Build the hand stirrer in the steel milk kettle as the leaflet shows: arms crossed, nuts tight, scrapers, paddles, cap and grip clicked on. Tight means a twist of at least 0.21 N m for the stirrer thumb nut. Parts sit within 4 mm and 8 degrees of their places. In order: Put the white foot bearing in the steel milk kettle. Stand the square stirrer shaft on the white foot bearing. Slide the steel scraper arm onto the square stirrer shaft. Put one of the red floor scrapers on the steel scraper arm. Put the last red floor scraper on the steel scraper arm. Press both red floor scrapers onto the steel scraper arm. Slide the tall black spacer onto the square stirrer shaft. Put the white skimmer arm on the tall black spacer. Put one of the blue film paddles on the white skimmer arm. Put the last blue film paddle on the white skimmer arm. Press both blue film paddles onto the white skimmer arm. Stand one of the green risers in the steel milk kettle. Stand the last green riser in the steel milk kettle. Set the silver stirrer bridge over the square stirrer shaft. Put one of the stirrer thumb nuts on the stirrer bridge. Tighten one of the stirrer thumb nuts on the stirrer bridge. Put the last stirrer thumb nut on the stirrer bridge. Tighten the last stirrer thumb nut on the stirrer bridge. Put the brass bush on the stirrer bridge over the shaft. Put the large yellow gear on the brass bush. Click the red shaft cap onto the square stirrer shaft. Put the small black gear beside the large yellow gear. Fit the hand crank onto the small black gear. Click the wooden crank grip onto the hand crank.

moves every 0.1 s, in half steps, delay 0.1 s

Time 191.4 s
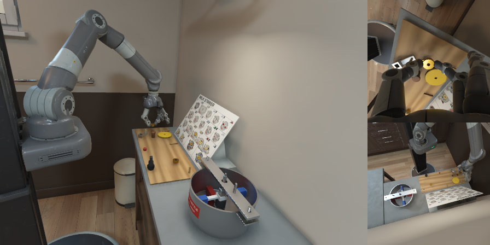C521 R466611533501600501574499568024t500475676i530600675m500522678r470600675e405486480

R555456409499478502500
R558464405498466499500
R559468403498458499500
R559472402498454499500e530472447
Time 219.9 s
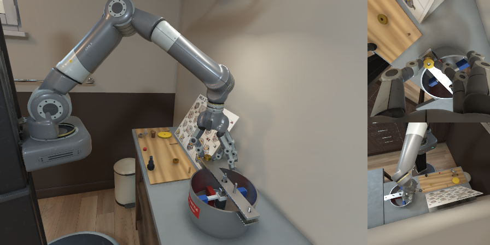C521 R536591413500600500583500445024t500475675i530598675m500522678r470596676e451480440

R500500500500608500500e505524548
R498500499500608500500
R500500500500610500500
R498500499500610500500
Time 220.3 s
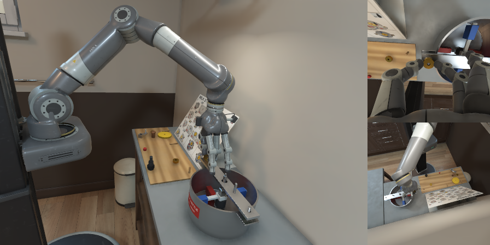C521 R536592413500600500514500401024t500475675i530596676m500522678r470595676e452486450

R498500499500608500500
R500500500499608502500
R500500500499608502500
R500500500500608500500e511554552
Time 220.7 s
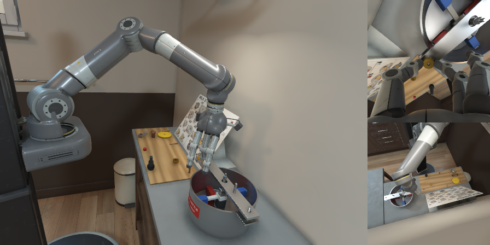C521 R536592413499600500435500424024t500475675i530595676m500522678r470595676e454495460

R500500500500608500500
R500500500500608500500
R500500500500608500500
R500500500500606500500
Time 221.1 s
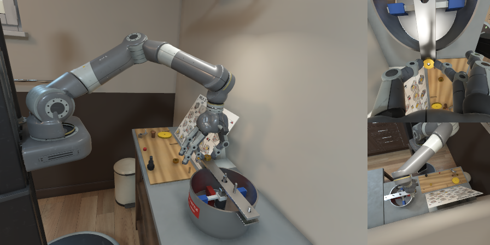C521 R536592413500600501400500497024t500475675i530595676m500522678r470595676e457508470

R500500500499588502500
R500500500499562502500
R500500500500534500500
R500500500500512500500
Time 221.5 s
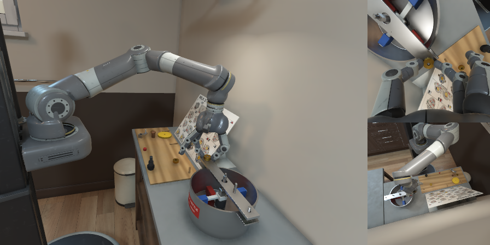C521 R536592413500600500411500546024t500475675i530595676m500522678r470595676e458516474

hold
hold
R500494500500494500500t500506498i500499500m500490497
R500490500500486500500t500501500i500499500m500498500
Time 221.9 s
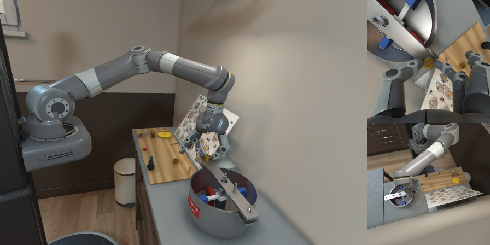C521 R536591413500600500411500545024t500475675i530595676m500522678r470595676e458516474

R500486500500472500500t500499500i500501500m500501500
R500484500500456500500t500497500i500501500m500502499
R499488497500428500500t500496500m500503499
R499494497500404500500t500496500i500512494m500505500r500512494
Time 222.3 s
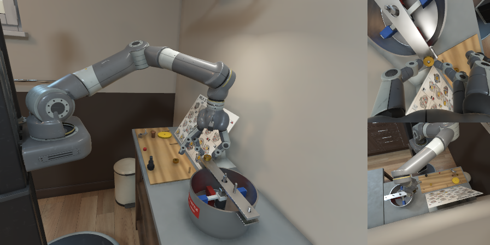C521 R536589413500600500401500511028t500473676i530596676m500524678r470595676e457508470

R500496500500394500500t500497500i500518489r500519490
R499498502500392500500t500498500i500522486r500518489
R499498502500392500500i500516489r500512491e488450460
R500498500500392500500i500511492m500501500r500506495
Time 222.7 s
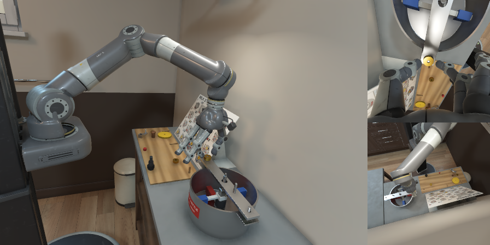C521 R536588413500600500419500442034t500470676i530616664m500528678r470612667e454498464

R500500500500392500500t500499500i500505495r500508494
R500500500502392501500i500503497
R500498500502392501500
R500498500501392498500i500503497r500505496
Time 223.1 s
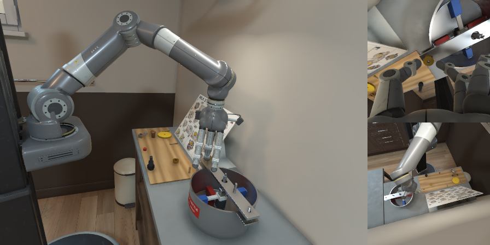C521 R536588413499600500500500400036t500469676i530621661m500528678r470619662e451486450

R499500502501392498500r500505495e492472460
R499500502500392500500r500505495
R500500500500392500500i500503497r500505496
R499498497500392500500
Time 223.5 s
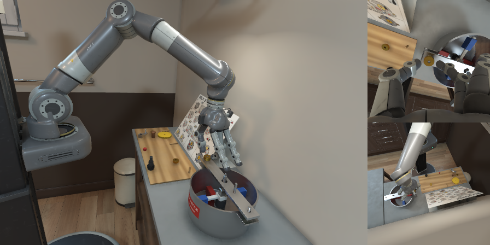C521 R536588413500600500574500433036t500469676i530619662m500528678r470621660e450480441

R498498499500392500500i500503497
R499500502500392500500i500503497r500501499
R500500500500392500500i500503497
R501500498500392500500i500503497
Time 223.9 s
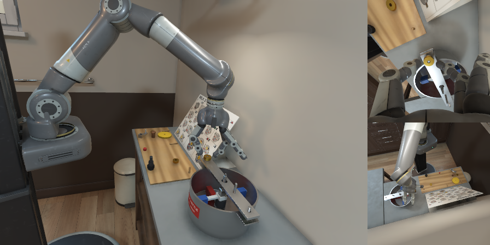C521 R536588413500600500599500511036t500469676i530617664m500528678r470625657e448476432

R501500498500392500500e500494473
R500500500500394500500i500505496
R499498502500394500500
R498498499500396500500i500505496
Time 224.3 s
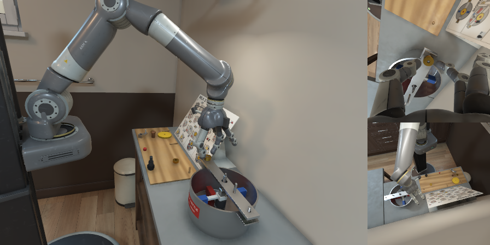C521 R536588413500600500559500581036t500469676i530619662m500528678r470625657e448475425

R501500498500398500500i500505496
R500500500500398500500i500504496
R500502500500398500500
R500504500500396500500i500504496
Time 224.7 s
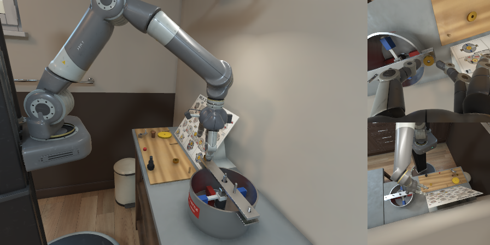C521 R536588413501600500483500599036t500469676i530621660m500528678r470625657e448474419

R500508500500396500500
R500510500500398500500
R500512500500414500500
R500512500500438500500
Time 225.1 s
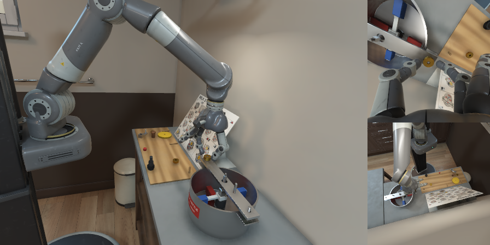C521 R536590413500600500420500560036t500469676i530621660m500528678r470625657e449474414

R500508500500464500500
R500502500500486500500
hold
hold
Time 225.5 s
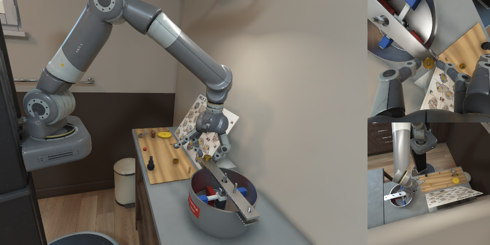C521 R536592413500600500411500546036t500469676i530621660m500528678r470625657e449474412

R500500500500508500500t500505500i500503497m500495500
R500500500500514500500e501500511
R500500500500526500500
R500498500500544500500t500504500m500495500
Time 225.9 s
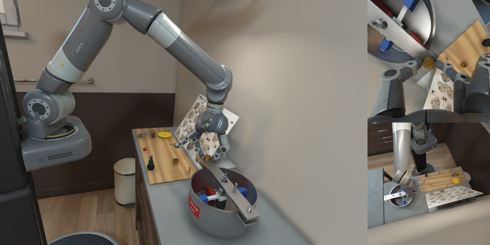C521 R536592413500600500415500553028t500473676i530621661m500525678r470625657e449474413

R500500500500570500500t500501500m500499500
R500500500500594500500t500504499i500503497m500494498r500497502
R499500502500602500500t500507498i500499501m500488496r500493506
R500500500500604500500t500509497i500495504m500485495r500493506
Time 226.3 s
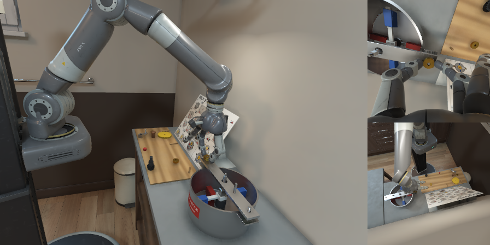C521 R536592413500600500468500595025t500474676i530619662m500523678r470622659e449474418

R500500500500604500500i500493505m500487495r500492506
R500500500500604500500t500510497i500492506m500486495r500492506
R500500500500604500500i500492505r500492506e500506534
R500500500500606500500t500509497i500492505r500492505
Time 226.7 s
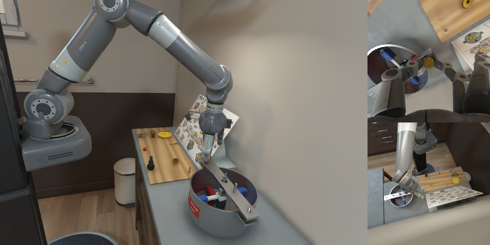C521 R536592413500600500547500588024t500475675i530611668m500522678r470612667e449475425

R500498500500608500500r500492505
R500498500500608500500i500494504r500492505
R500500500500600500500i500494503r500492505
R498500499500576500500
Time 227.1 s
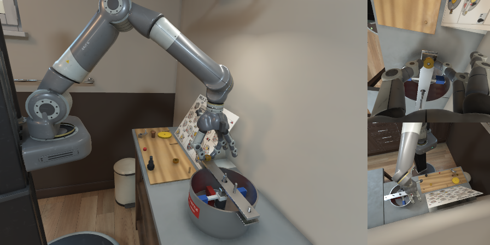C521 R536592413500600500596500527024t500475675i530602673m500522678r470602673e450477431

R500498500500548500500
R500498500500524500500i500497501r500499500
Ri500496502
hold
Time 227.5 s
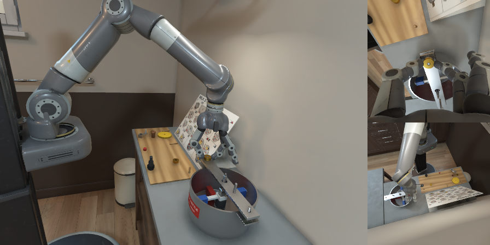C521 R536592413500600500600500504024t500475675i530598675m500522678r470599675e450478433

Ri500497501r500498501
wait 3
R498498499
hold
hold
Rt500506498m500490497r500499500
Rt500501500m500498500r500499500
Rt500499500m500501500r500501500
Rt500497500m500502500r500501500
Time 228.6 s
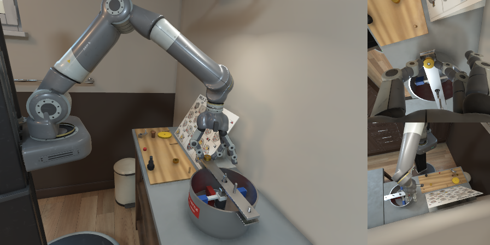C521 R536592413500600500600500505026t500475676i530595676m500524678r470596676e450478433

Rt500496500m500503500
hold
hold
Ri500514493m500502500r500512493
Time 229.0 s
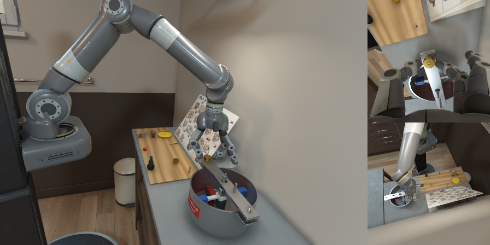C521 R536591413500600500600500504033t500471676i530595676m500527678r470597676e450478433

Rt500499500i500517491r500516490
Rt500499500i500517490r500516490
Ri500516489r500516489
Rt500499500i500513490r500512490
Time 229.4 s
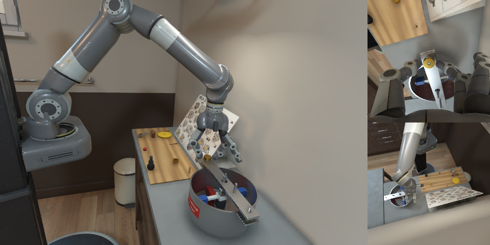C521 R536591413500600500600500504035t500470676i530615665m500528678r470616664e450478433

Ri500509492r500508493
Rr500504496
hold
Ri500502499r500505496
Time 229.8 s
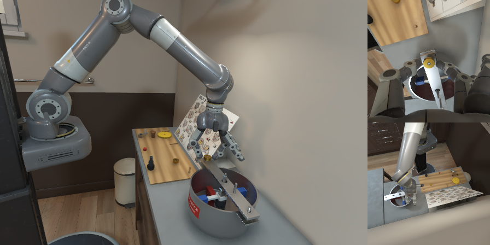C521 R536591413500600500600500504035t500469676i530623658m500528678r470620661e450478433

R502502501r500505496
hold
hold
hold
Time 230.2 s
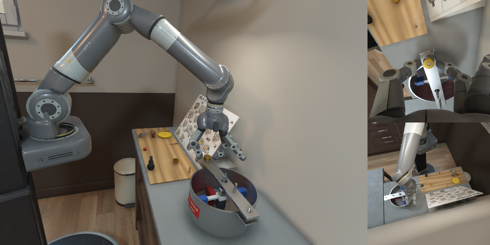C521 R536592413500600500600500504036t500469676i530625657m500528678r470623658e450478433

Rt500506500m500493500
R500502500m500495499
Rt500509498i500498502m500486496r500499500
R500500500t500501500i500500499m500495500r500501499
Rt500509497i500499501m500486495r500501499
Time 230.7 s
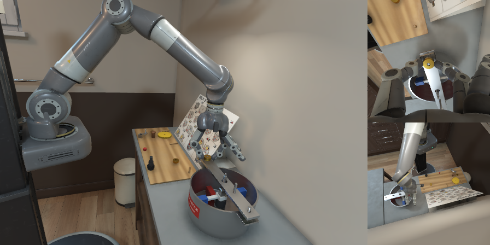C521 R536592413500600500600500504026t500474676i530623658m500523678r470620661e450478433

Rt500519493i500496503m500471488r500499501
Rt500528487i500494505m500459478r500495504
Ri500492507m500460479r500492506
R500498500500502500500t500528488i500492506m500460479r500492506
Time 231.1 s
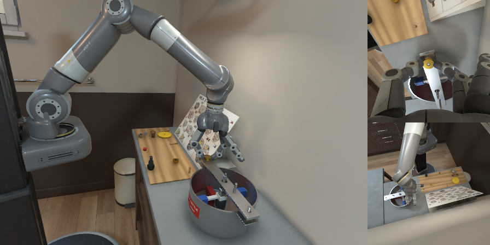C521 R536592413500600500600500504022t500476675i530617664m500521677r470616665e450478433

R500498500500510500500i500492506r500492506
R500498500500520500500r500492505
R500498500499534502500
R500498500499546502500e503510522
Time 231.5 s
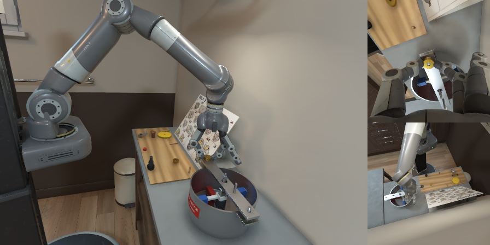C521 R536592413500600500599500489022t500476675i530609670m500521678r470606671e450478435

R500498500500550500500i500499500r500496502
R500498500500550500500r500494503
R500498500500550500500
R500498500500546500500r500495502
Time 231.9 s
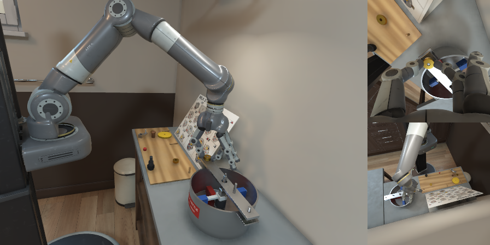C521 R536592413500600500588500453022t500476675i530603673m500521678r470601674e451480439

R500498500500534500500t500527488i500505497r500496502
R500498500500522500500r500496502
hold
hold
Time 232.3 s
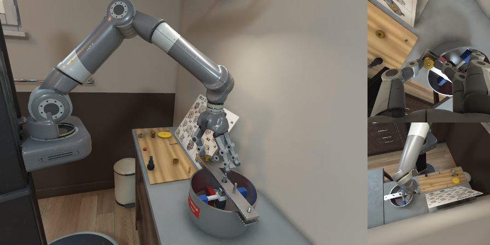C521 R536592413500600500579499439023t500475675i530607671m500521678r470596676e451481441

Rt500525490m500463482r500499500
Rt500511496m500482493
Rt500499500i500499501m500500501r500501500
Rt500498500m500501500
Rt500498500m500502500
Rt500497499m500503499
hold
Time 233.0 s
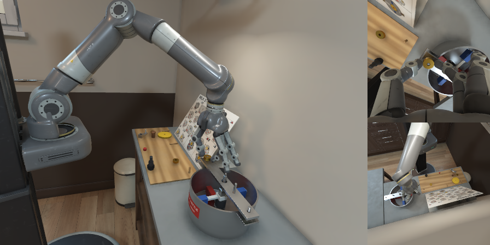C521 R536592413500600500579500438029t500472676i530606671m500524678r470596676e451481441

R500500500500502500500t500498500
Ri500509494m500503500r500513493
Ri500510493r500520488
Ri500509493r500519487
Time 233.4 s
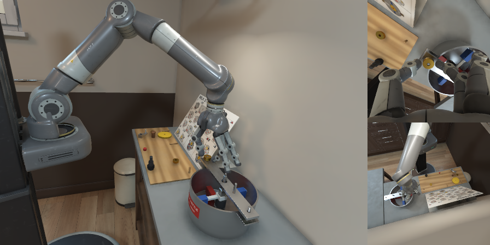C521 R536592413500600500578500438034t500470675i530612667m500528678r470607670e451481441

Ri500508494r500515489
Rr500510492
Ri500506495r500507494
R500500500500496500500t500499500i500505496
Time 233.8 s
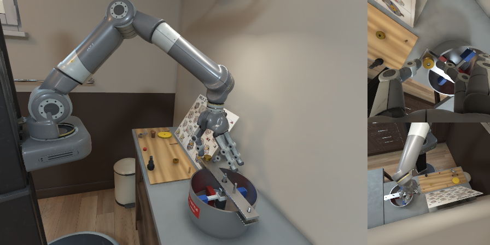C521 R536592413500600500578500438035t500470675i530618663m500528678r470623658e451481441

R500500500500490500500i500505496
R500500500500478500500i500505496r500504497
R498500499500464500500i500505496
R498500499500466500500r500503497
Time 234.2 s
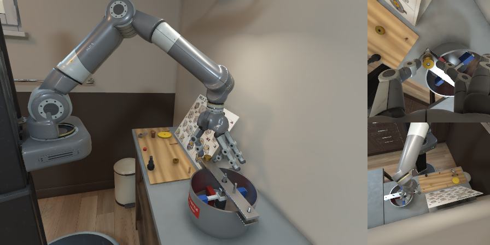C521 R536592413500600500588500452036t500469675i530623659m500528678r470624658e450480439

R500498500500478500500r500501499
R499500502500476500500i500502498
R500500500500464500500
R500500500500470500500
